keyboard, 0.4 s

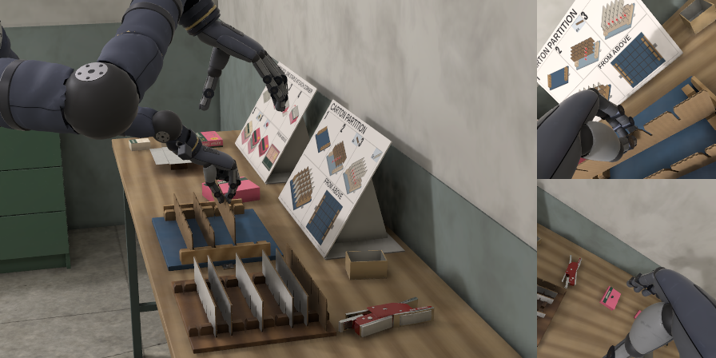R -45 326 1385, 0 100 0, 100 0 7, 96, tips 15 -12 123, 21 106 124, 4 106 125, -13 107 122, -28 104 102. L -109 685 1955, 10 99 13, -96 13 -26, 0, tips 14 -41 124, 24 -53 125, 5 -54 125, -10 -43 56, -22 -41 51. Base. Camera 789, 0 31 95, 100 1 0

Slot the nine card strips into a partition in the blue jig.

L> f19 s3
